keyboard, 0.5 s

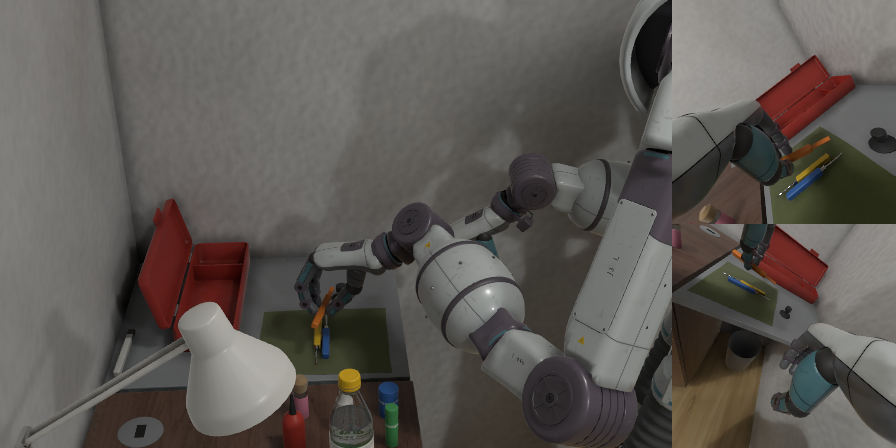R 218 1008 1628, 0 100 0, -97 0 26, 46, tips 21 25 153, 30 92 154, 6 91 154. L -60 953 1481, -34 94 5, 92 34 -19, 9, tips 22 -40 153, 30 -69 155, 6 -70 154. Base. Camera 1043, -2 47 88, 100 4 0

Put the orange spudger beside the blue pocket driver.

R> x1 L> d21 f23 w6 i2 q9 j2 x9
